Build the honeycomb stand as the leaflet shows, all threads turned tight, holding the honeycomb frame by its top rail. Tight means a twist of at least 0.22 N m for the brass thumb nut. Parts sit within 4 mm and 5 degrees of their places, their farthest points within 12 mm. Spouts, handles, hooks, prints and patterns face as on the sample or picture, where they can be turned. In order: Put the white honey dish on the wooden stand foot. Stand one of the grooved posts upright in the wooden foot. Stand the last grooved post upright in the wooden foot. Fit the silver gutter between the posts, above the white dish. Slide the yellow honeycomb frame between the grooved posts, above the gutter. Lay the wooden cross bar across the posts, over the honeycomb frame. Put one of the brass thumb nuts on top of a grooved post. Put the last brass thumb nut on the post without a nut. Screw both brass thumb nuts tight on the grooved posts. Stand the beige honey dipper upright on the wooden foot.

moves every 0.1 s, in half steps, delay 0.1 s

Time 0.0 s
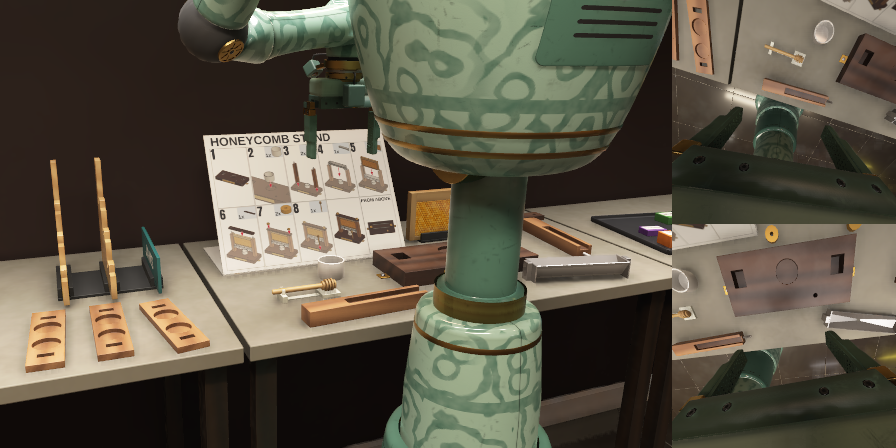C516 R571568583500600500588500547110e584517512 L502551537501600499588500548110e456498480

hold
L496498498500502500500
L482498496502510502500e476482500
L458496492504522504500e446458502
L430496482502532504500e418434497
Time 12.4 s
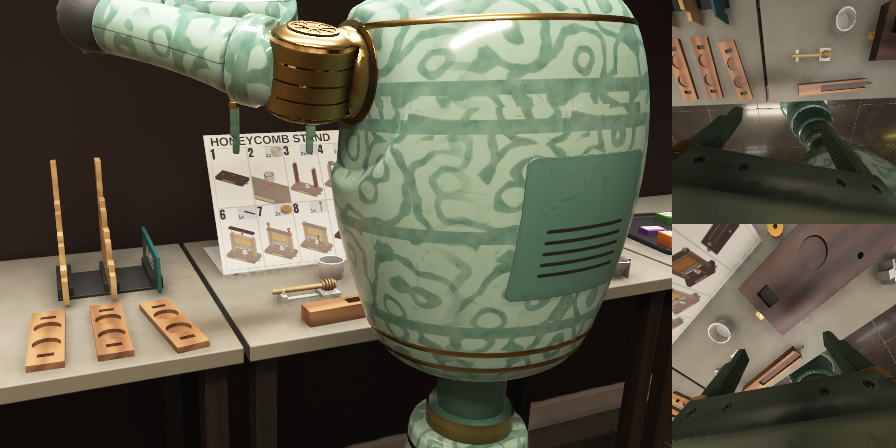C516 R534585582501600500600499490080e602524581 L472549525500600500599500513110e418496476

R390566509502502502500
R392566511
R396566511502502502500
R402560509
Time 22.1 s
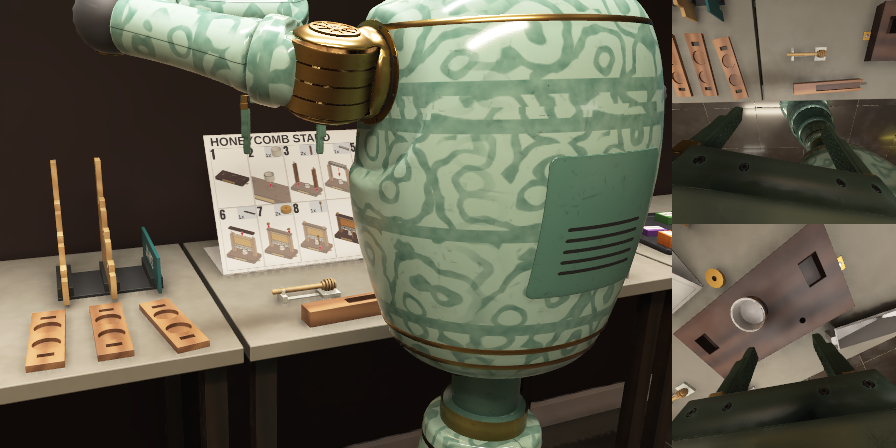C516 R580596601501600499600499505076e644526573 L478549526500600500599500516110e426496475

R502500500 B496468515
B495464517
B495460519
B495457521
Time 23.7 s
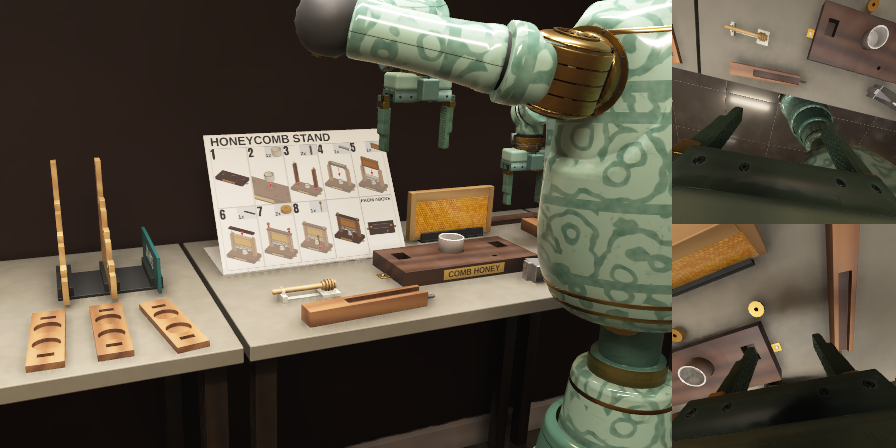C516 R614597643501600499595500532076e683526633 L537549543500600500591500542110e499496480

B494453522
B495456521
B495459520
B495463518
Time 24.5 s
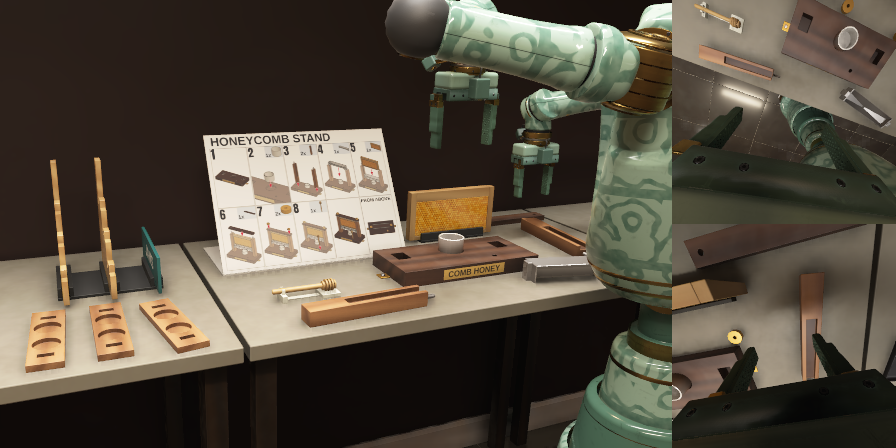C516 R623597661501600499591500541076e693525658 L557549554500600500586500551110e525496487

B498484507
B499489505
B499494503
hold
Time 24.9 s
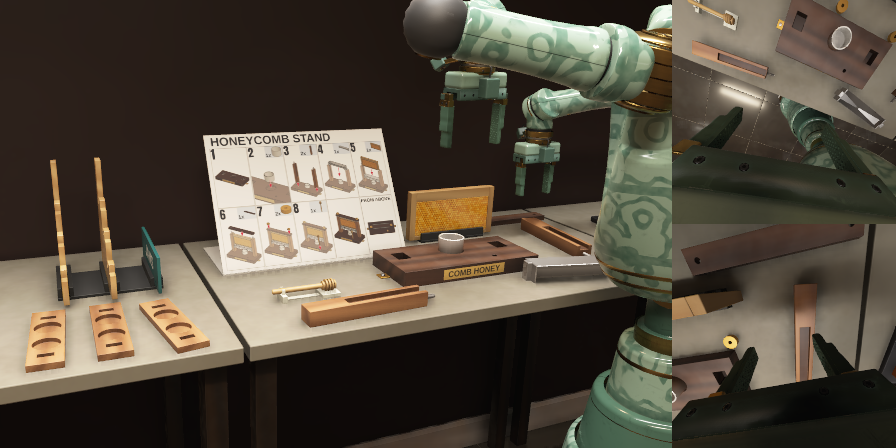C516 R625597665501600499590500543076e695526664 L561549556500600500585500553110e532496489

hold
hold
hold
hold
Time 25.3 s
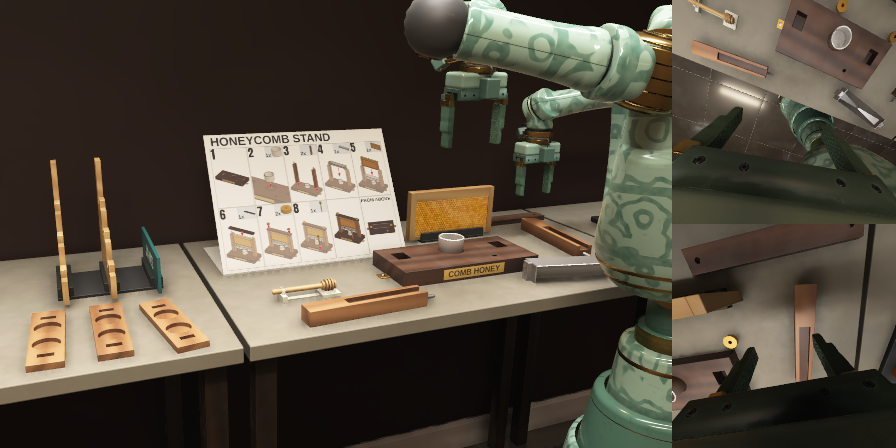C516 R625597665501600500590499543076e695526664 L561549556500600500585500553110e532496489

hold
hold
R502500498496486498500
R504500498494470496500
R506504496490452492500
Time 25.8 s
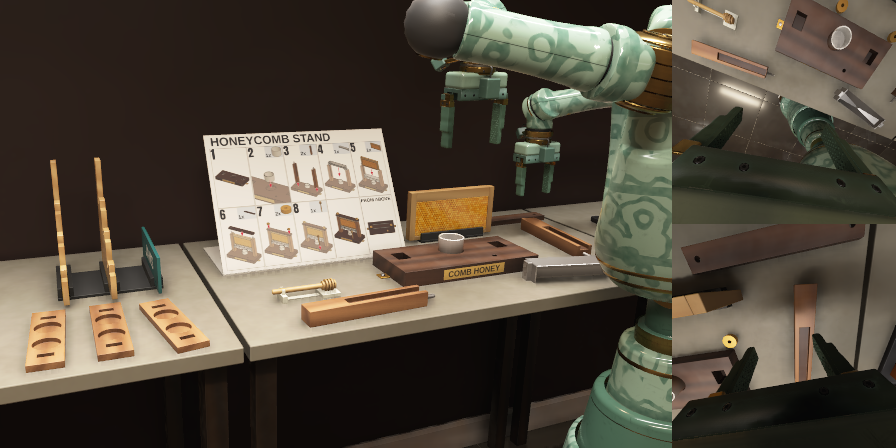C516 R625597665502600498587500549076e695526664 L561549556500600500585500553110e532496489

R510506492488436490500
R514508492486428486500
R518510492488426484500
R520512494492426482500
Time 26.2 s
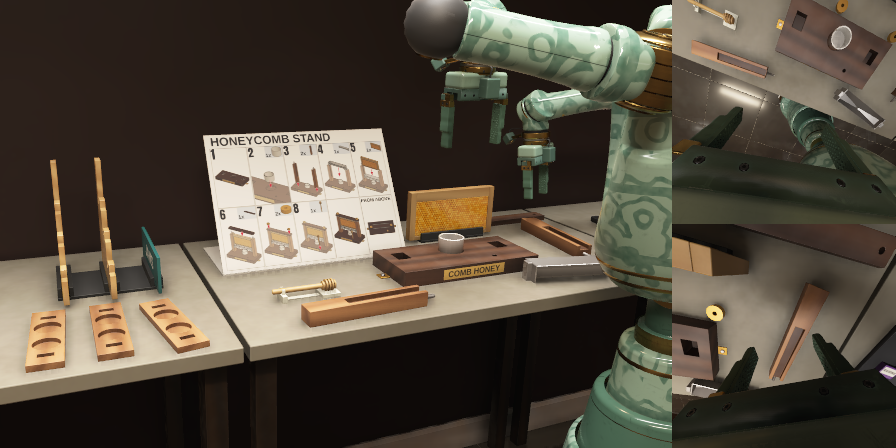C516 R628598663513599492555500583076e690528664 L561549556500600500585500553110e532496489

R520512494494426482500
R520512496496428480500
R520512498498428480500
R518512500502426480500
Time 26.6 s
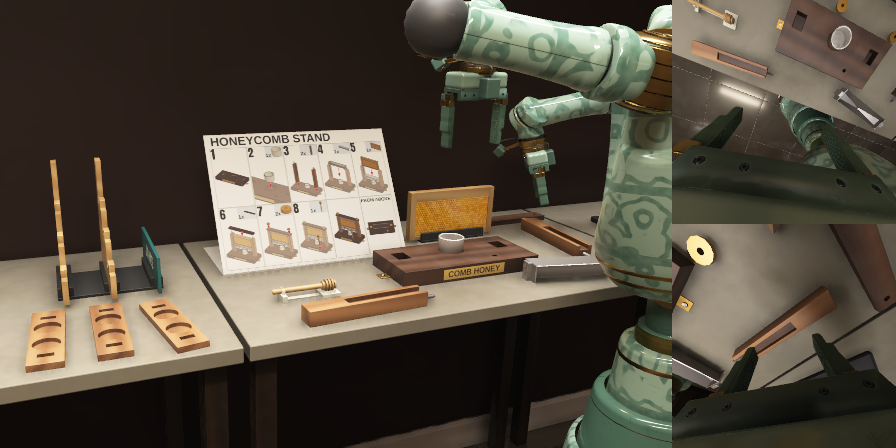C516 R632601662527596497510500599076e686530664 L561549556500600500585500553110e532496489

R518512500504426482488
R516510500508428482500
R514510500510428482500
R512512502512428484500
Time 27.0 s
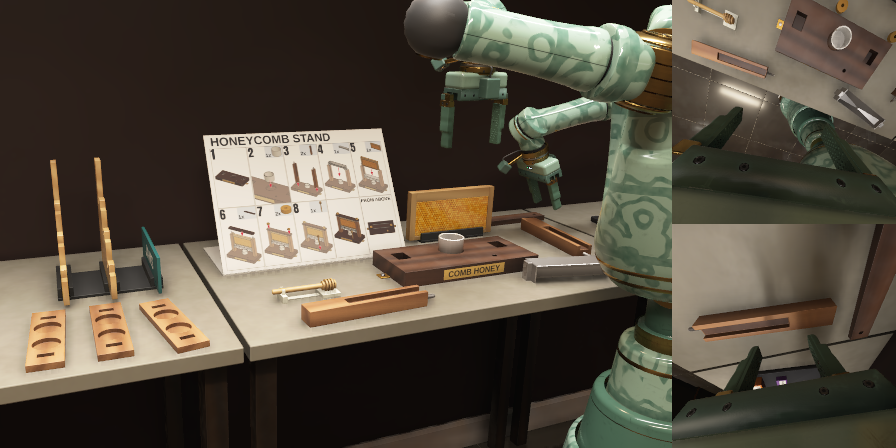C516 R636604663537591521451500587064e683533663 L561549556500600500585500553110e532496489

R512512502514428486500
R510510502516426488500
R508510500516426490500
R506510500518428492500
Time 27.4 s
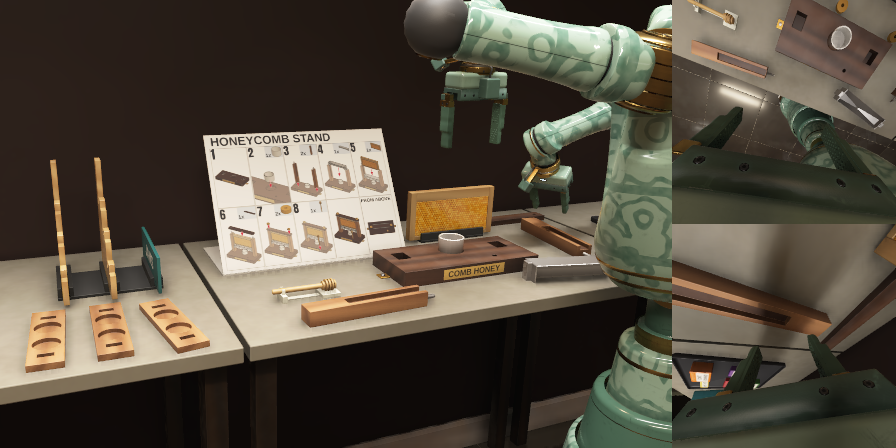C516 R638606663527584548413501549064e687537662 L561549556500600500585500553110e532496489

R504510500518428496500
R500506500518428498500
R498504500518430500500
R496502500516442502500
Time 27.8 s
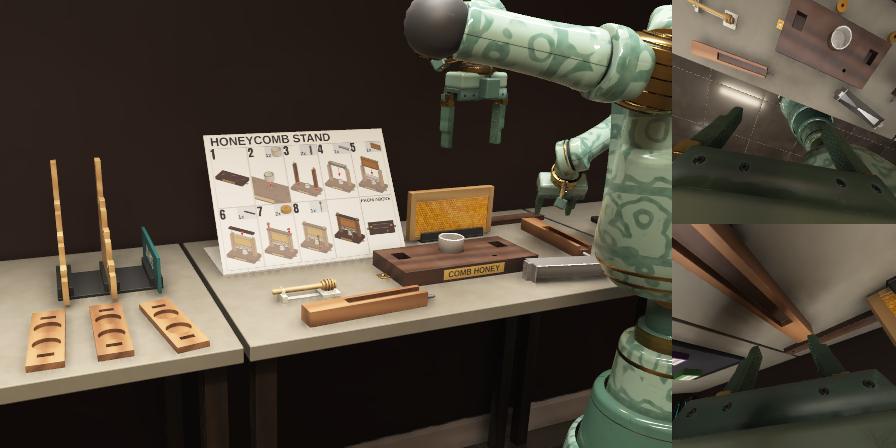C516 R638608663499576566400501497064e696537661 L561549556500600500585500553110e532496489

R494500498512460502500
R496498500506480502500
R498498500
hold
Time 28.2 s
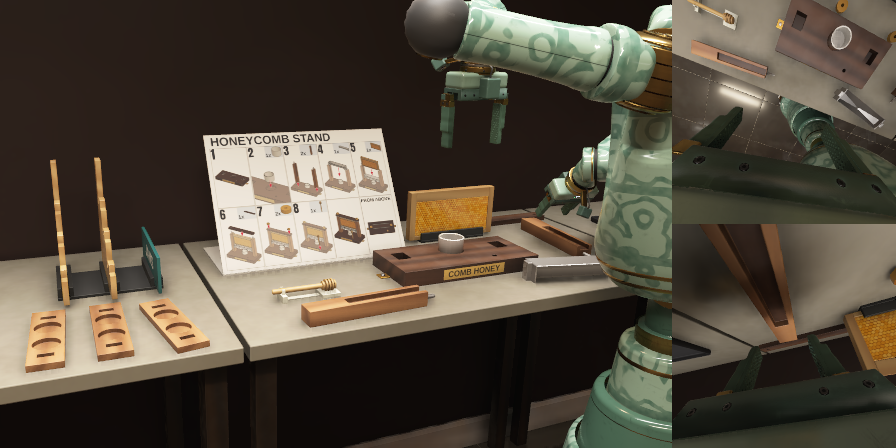C516 R637608663482571568404501473064e701535660 L561549556500600500585500553110e532496489

hold
R500514502
R500534504500500502500
R500554504e480520498
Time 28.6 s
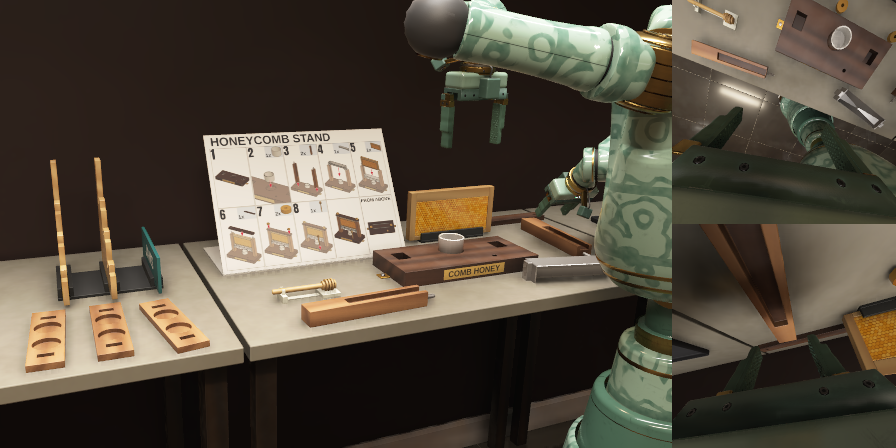C516 R637610663481571568404501473064e700537660 L561549556500600500585500553110e532496489

R500564504e474524496
R498552502
R500532498
R502516498
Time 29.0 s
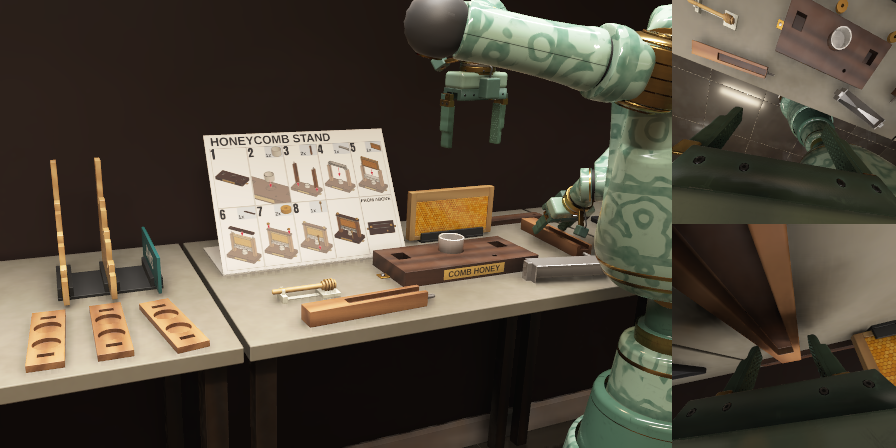C516 R637622664481571568404500473064e695541659 L561549556500600500585500553110e532496489

hold
hold
R500500500500500500462
hold
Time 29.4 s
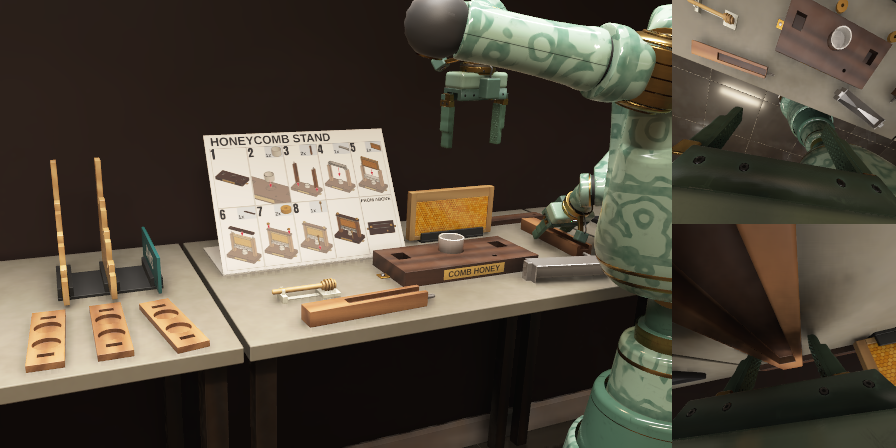C516 R637623664481571568404500473058e695541659 L561549556500600500585500553110e532496489

hold
hold
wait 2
R500484498
R496468496496504500500
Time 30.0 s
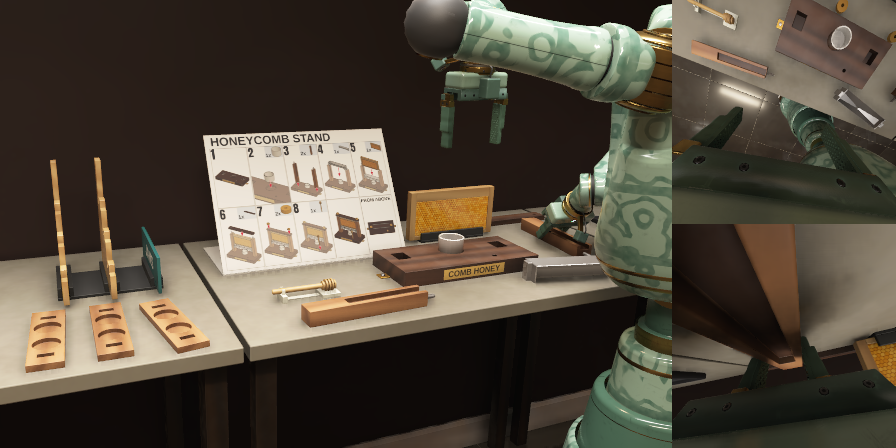C516 R637623664481571568404500473040e696541659 L561549556500600500585500553110e532496489

R478458486482518496500
R458452468466532492500
R430446450456542494500
R412442439452546498500e408488513
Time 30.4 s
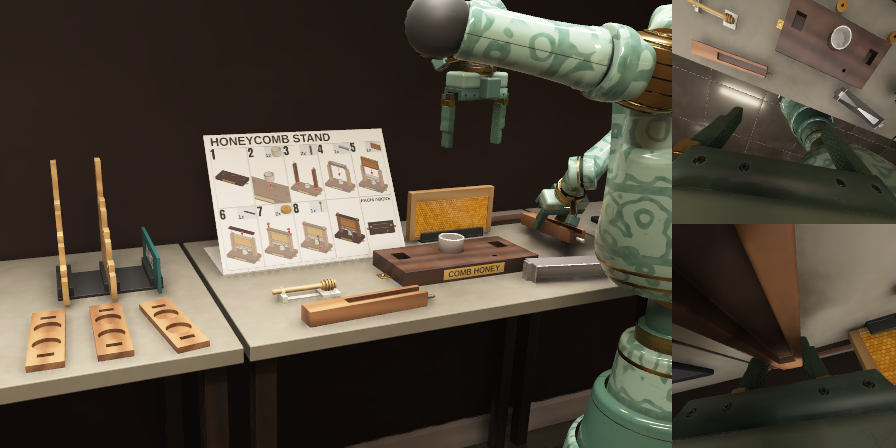C516 R631614659494582557401500489041e689539661 L561549556500600500585500553110e532496489

R404440435452544502500
R400438433452544504500
R400440431454542508500
R398440429458540512500
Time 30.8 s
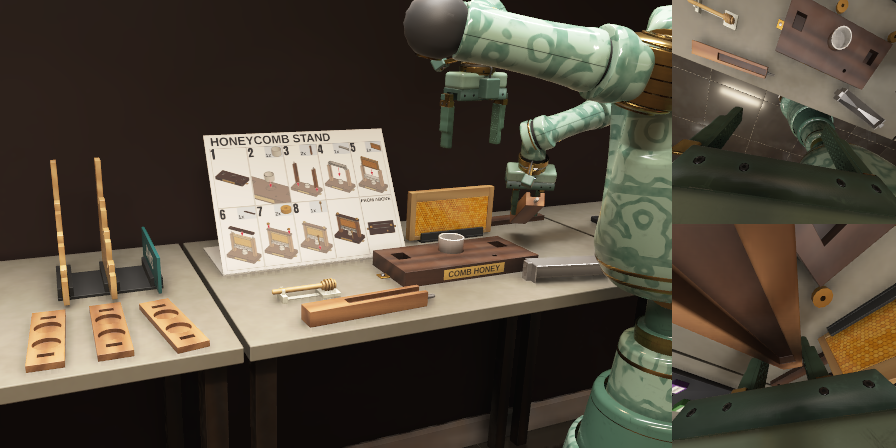C516 R611602646506597525403500522041e669535662 L561549556500600500585500553110e532496489

R397442427462536514500
R397442425466532514500
R401444423472528514500
R401446421478524514500
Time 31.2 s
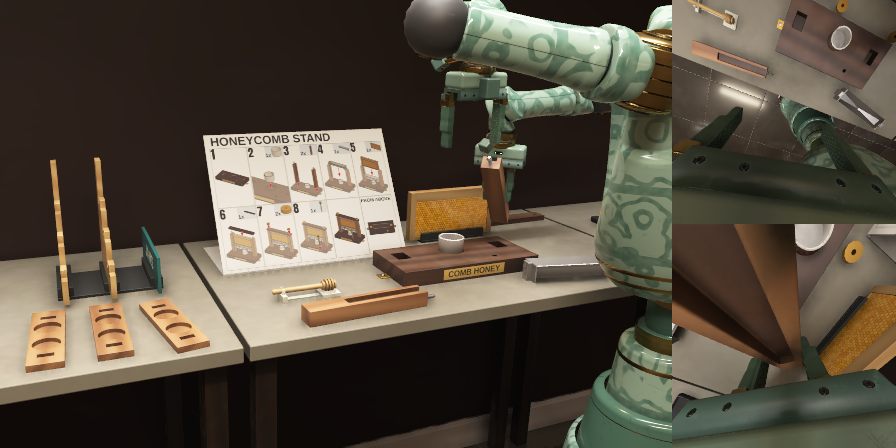C516 R589591630500600498411501546041e654532659 L561549556500600500585500553110e532496489

R397454419478526516500
R391460421476528518500
R387470425472532524500
R382476431468538530500
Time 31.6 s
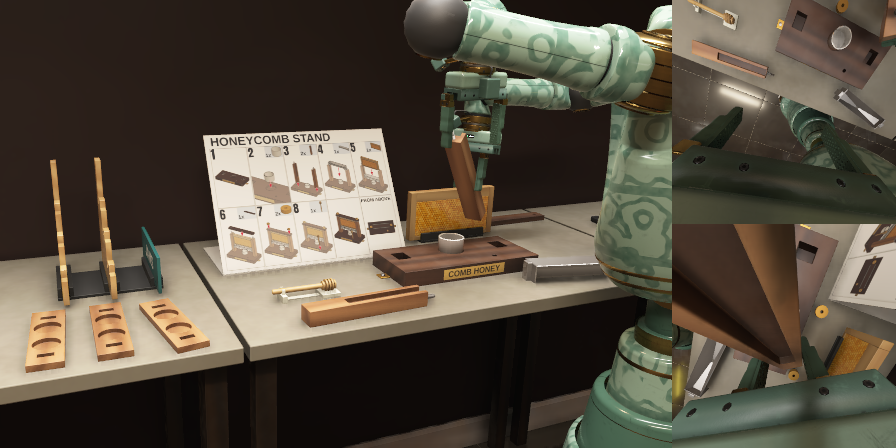C516 R567582614487598482422501563041e639532651 L561549556500600500585500553110e532496489

R378486437466544538500
R380500443466548542500
R400526455470548546500
R428546470476544544500
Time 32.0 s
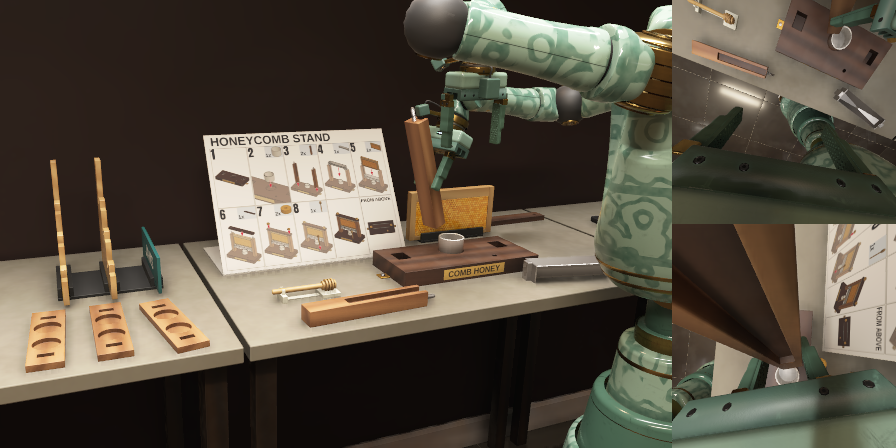C516 R544580602460587470442501582041e634540644 L561549556500600500585500553110e532496489

R462548486486530530500
R488540496494514516500
R500524498
hold
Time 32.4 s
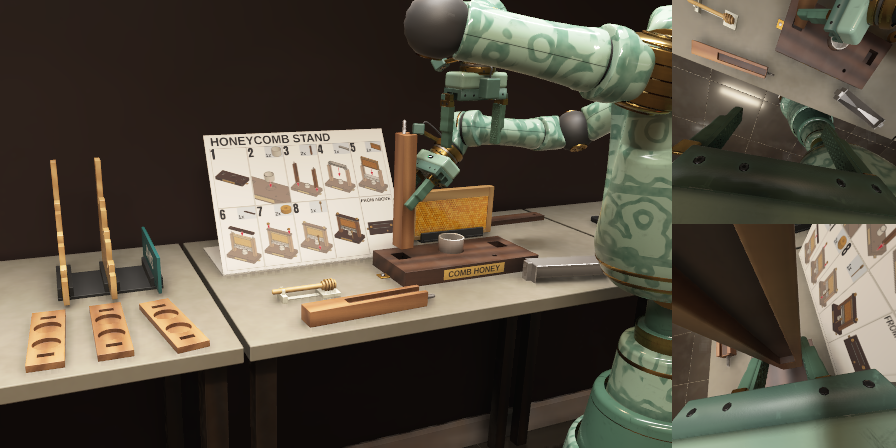C516 R534591598435572473462501592041e638554637 L561549556500600500585500553110e532496489

hold
hold
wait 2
R500502500
R500506498
